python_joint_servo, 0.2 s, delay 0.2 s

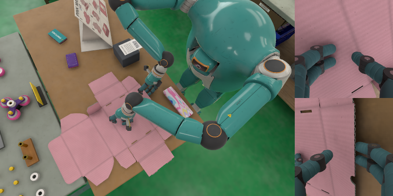R joints 113 45 -104 132 -129 74 119, 410 -57 835, 45 4 -89, -89 -4 -46, 33, tips 0 -26 146, 12 24 147, -12 25 146. L joints 101 36 -85 82 -106 64 49, 592 5 825, 30 -12 -95, 87 -37 32, 24, tips 0 21 145, 12 -20 147, -12 -20 147. Torso joints 432. Base. Camera 653 271 1678, -26 -32 -91, -84 54 5
right.servo_j([1.972, 0.784, -1.818, 2.301, -2.244, 1.284, 2.083])
right.gripper.move(0.033)
right.move_thumb(0.000, -0.026, 0.146)
right.move_index(0.012, 0.024, 0.147)
right.move_middle(-0.012, 0.025, 0.146)
left.servo_j([1.770, 0.631, -1.477, 1.428, -1.850, 1.119, 0.860])
left.gripper.move(0.024)
left.move_thumb(0.000, 0.021, 0.145)
left.move_index(0.012, -0.020, 0.147)
left.move_middle(-0.012, -0.020, 0.147)
torso.move(0.432)
base.move(0.000, 0.000, 0.000)

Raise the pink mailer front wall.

right.servo_j([2.035, 0.869, -1.764, 2.235, -2.116, 1.207, 1.925])
right.move_thumb(0.000, -0.026, 0.145)
right.move_index(0.012, 0.025, 0.147)
left.servo_j([1.747, 0.617, -1.493, 1.417, -1.864, 1.103, 0.862])
left.gripper.move(0.046)
left.move_index(0.012, -0.036, 0.151)
left.move_middle(-0.012, -0.049, 0.151)
torso.move(0.431)
